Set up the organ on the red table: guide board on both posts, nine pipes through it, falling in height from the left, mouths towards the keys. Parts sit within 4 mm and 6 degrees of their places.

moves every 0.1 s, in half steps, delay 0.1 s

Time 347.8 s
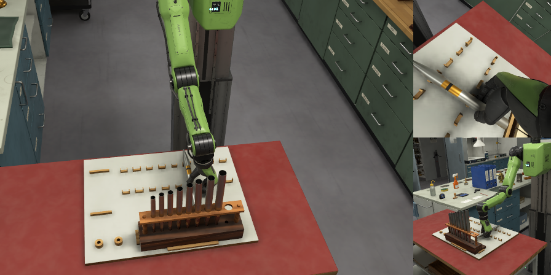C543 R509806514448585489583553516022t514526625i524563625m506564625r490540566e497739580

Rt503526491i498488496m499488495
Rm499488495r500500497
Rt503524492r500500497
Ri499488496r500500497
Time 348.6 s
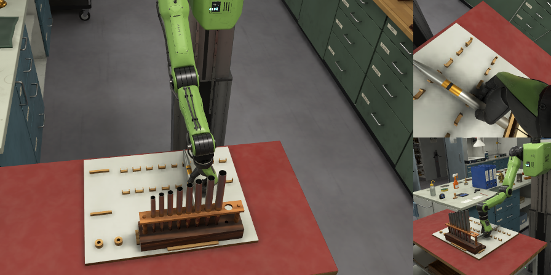C543 R509806514448585489583553516018t515530624i524563625m506563625r490540559e497739580

hold
Rr500498502
Rr500498502
Rr500498502
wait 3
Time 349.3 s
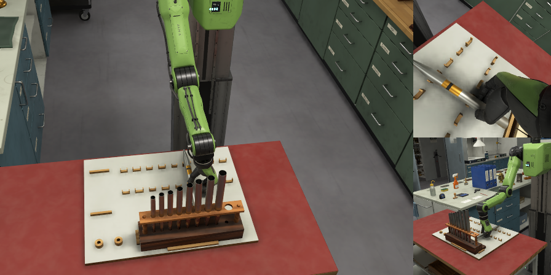C543 R509806514448585489583553516018t515530624i524563625m506563625r490536564e497739580

hold
R500492500
R500480502
R502466501
R502458501
R504458499500500500500
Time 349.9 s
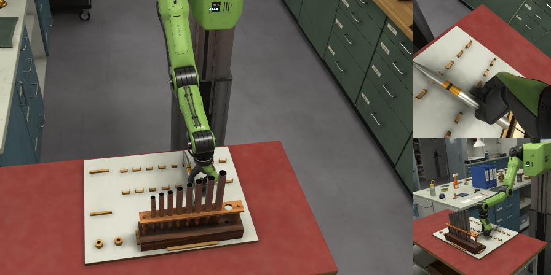C543 R509802514448585489583553516018t515530624i524563625m506563625r490536564e497740581

R502466500
hold
R500494500
hold
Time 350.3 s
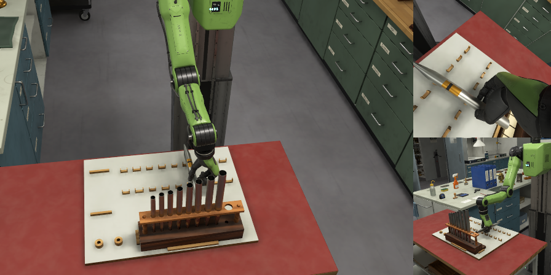C543 R510795514449585489584552516018t515530624i524563625m506563625r490536564e498740581

hold
B500500501
B500500510
B500500527
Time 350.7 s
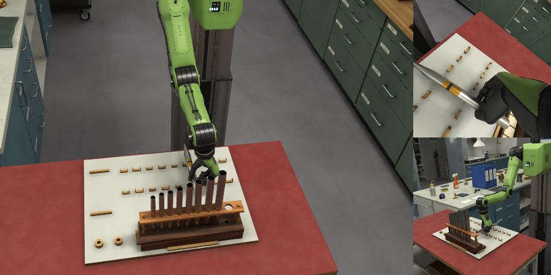C543 R510795514449585489584552517018t515530624i524563625m506563625r490536564e498740581

B500500546
R504500499 B500500559
B500500562
R502498500500500500500 B500500558
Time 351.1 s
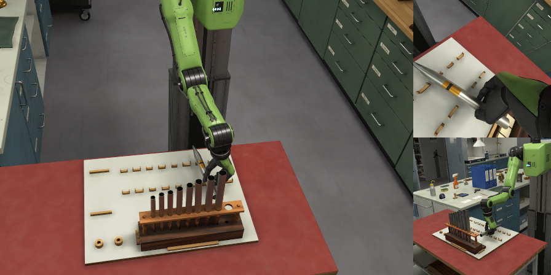C543 R526795514450585483581552526018t515530624i524563625m506563625r490536564e506740579

B500500545
B500500528
hold
R496500501
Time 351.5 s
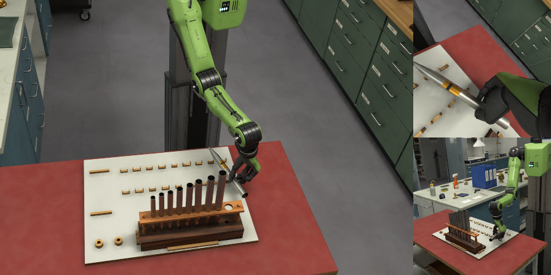C543 R545795516453585477577552537018t515530624i524563625m506563625r490536564e516740578

R498500500
hold
hold
hold
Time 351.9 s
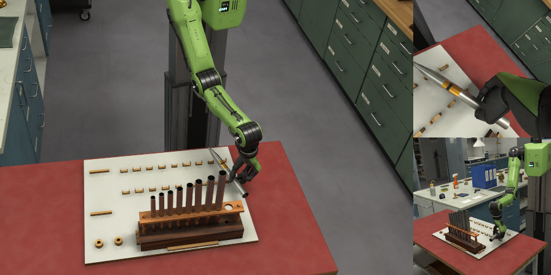C543 R544795516453585477577552537018t515530624i524563625m506563625r490536564e516740578

R502480483493500496500
R506460466483502492500
R506442453474504488500
R505434449470504487500
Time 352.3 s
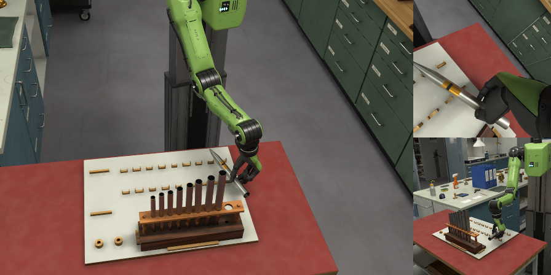C543 R545791512455585472578552533018t515530624i524563625m506563625r490536564e516740577

R504434450467504486500
R501440454467504486500
R498446459467506486500
R496450462467504486500
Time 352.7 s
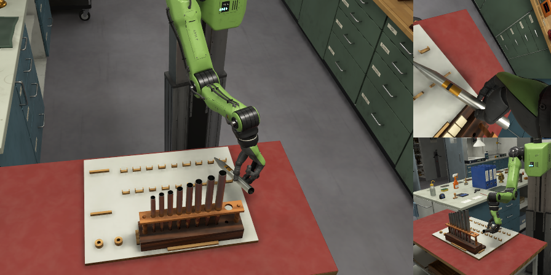C543 R546779502462581456584551521018t515530624i524563625m506563625r490536564e514741578

R495452466467504486500
R494452469467504486500
R493450471467504486500
R494448475465504486500
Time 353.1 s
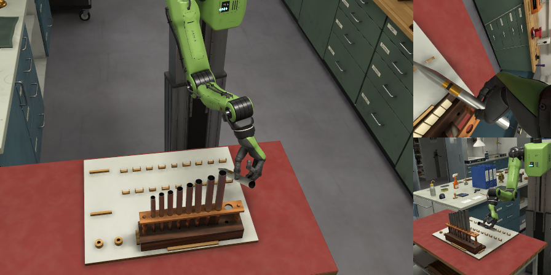C543 R546767493469571437590544504018t515530624i524563625m506563625r490536564e511743581

R492446477465504486500
R491442480467504486500
R489438482468504488500
R489436482466502488500
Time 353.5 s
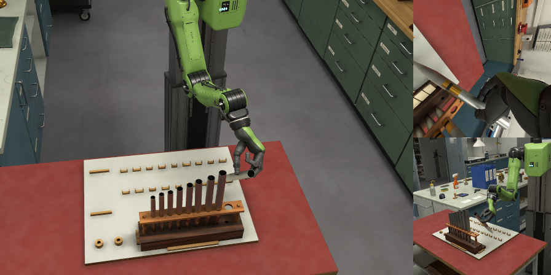C543 R544755488473556422594534492018t515530624i524563625m506563625r490536564e508746584

R488436485465502486500
R486436487465504486500
R486438487466504488500
R486442485466502488500
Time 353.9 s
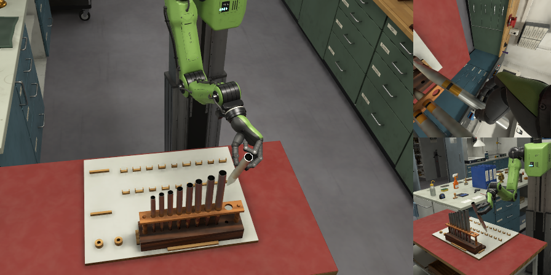C543 R543742484476540412596523484018t515530624i524563625m506563625r490536564e504748587

R484452486466502488500
R484462486468502490500
R485474481473502492500
R486490479478502495500
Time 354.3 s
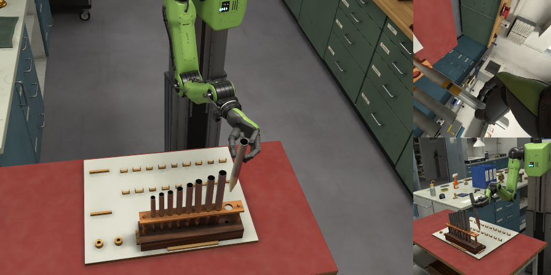C543 R539729480477517404597508478018t515530624i524563625m506563625r490536564e499749589

R489504480485502498500
R491510482
R497508488498500499500
R500502494498500499500
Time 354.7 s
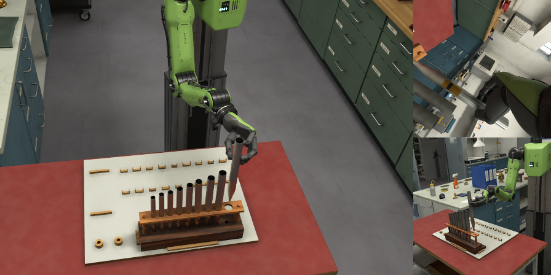C543 R536728476476507403597503476018t515530624i524563625m506563625r490536564e496750588

hold
hold
hold
hold
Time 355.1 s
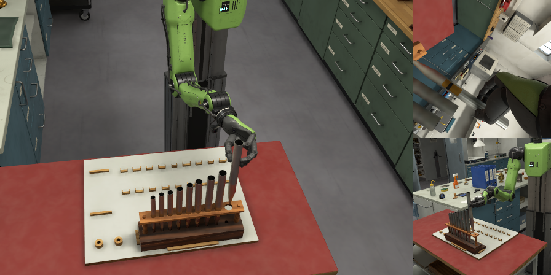C543 R536729475476506403597503476018t515530624i524563625m506563625r490536564e495750588

hold
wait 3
R498504500498500500500
R498508500
R499510502496500501500
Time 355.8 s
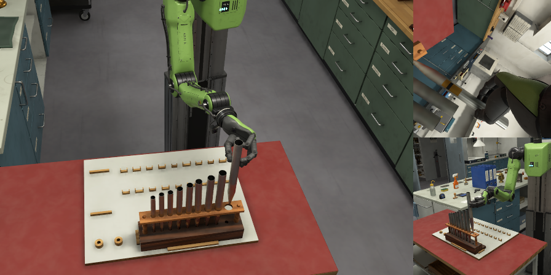C543 R536729475476505403597503476018t515530624i524563625m506563625r490536564e495750588

R499510502494500501500
R498516500
R498524500
R500532500500500500500
